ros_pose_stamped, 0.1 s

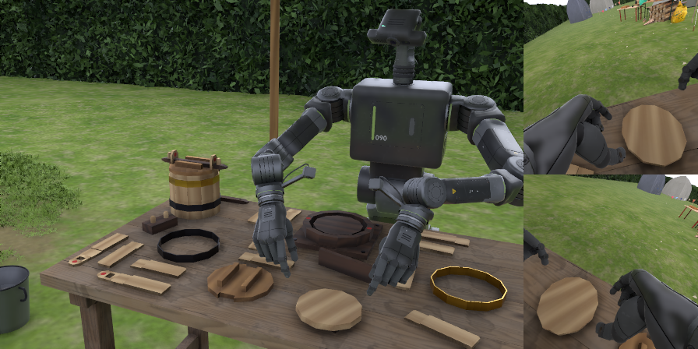R 686 -113 113, -8 34 -94, 99 14 -3, 37, tips 15 11 125, 15 82 125, 6 44 74, -10 40 66, -22 40 60. L 666 67 100, 6 -39 -92, -99 -15 0, 36, tips 15 -12 125, 16 -82 125, 6 -44 74, -10 -40 66, -22 -39 60. Base. Camera 1614 228 638, -87 -39 -31, -41 91 0
right_pose: {position: {x: 0.6860, y: -0.1132, z: 0.1126}, orientation: {x: -0.649, y: -0.740, z: -0.103, w: 0.144}}
right_gripper: {position: 0.0365}
right_thumb: {thumb_x: 0.0153, thumb_y: 0.0114, thumb_z: 0.1246}
right_index: {index_x: 0.0146, index_y: 0.0822, index_z: 0.1255}
right_middle: {middle_x: 0.0059, middle_y: 0.0435, middle_z: 0.0744}
right_ring: {ring_x: -0.0098, ring_y: 0.0402, ring_z: 0.0663}
right_little: {little_x: -0.0215, little_y: 0.0395, little_z: 0.0599}
left_pose: {position: {x: 0.6659, y: 0.0670, z: 0.0997}, orientation: {x: 0.741, y: -0.640, z: 0.155, w: 0.132}}
left_gripper: {position: 0.0357}
left_thumb: {thumb_x: 0.0153, thumb_y: -0.0121, thumb_z: 0.1246}
left_index: {index_x: 0.0155, index_y: -0.0821, index_z: 0.1254}
left_middle: {middle_x: 0.0062, middle_y: -0.0436, middle_z: 0.0745}
left_ring: {ring_x: -0.0100, ring_y: -0.0403, ring_z: 0.0660}
left_little: {little_x: -0.0215, little_y: -0.0392, little_z: 0.0597}
base: {forward: 0.0000, left: 0.0000, turn_left: 0.000}

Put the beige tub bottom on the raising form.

right_pose: {position: {x: 0.6987, y: -0.1040, z: 0.0841}, orientation: {x: -0.637, y: -0.741, z: -0.140, w: 0.160}}
right_gripper: {position: 0.0364}
right_thumb: {thumb_x: 0.0153, thumb_y: 0.0113, thumb_z: 0.1246}
right_index: {index_x: 0.0145, index_y: 0.0824, index_z: 0.1255}
right_middle: {middle_x: 0.0059, middle_y: 0.0435, middle_z: 0.0750}
right_ring: {ring_x: -0.0098, ring_y: 0.0400, ring_z: 0.0667}
right_little: {little_x: -0.0212, little_y: 0.0398, little_z: 0.0596}
left_pose: {position: {x: 0.6702, y: 0.0708, z: 0.0823}, orientation: {x: 0.742, y: -0.636, z: 0.161, w: 0.141}}
left_thumb: {thumb_x: 0.0153, thumb_y: -0.0120, thumb_z: 0.1246}
left_index: {index_x: 0.0155, index_y: -0.0822, index_z: 0.1254}
left_middle: {middle_x: 0.0059, middle_y: -0.0436, middle_z: 0.0750}
left_ring: {ring_x: -0.0100, ring_y: -0.0406, ring_z: 0.0661}
left_little: {little_x: -0.0213, little_y: -0.0392, little_z: 0.0597}
base: {forward: -0.0001, left: -0.0002, turn_left: 0.000}
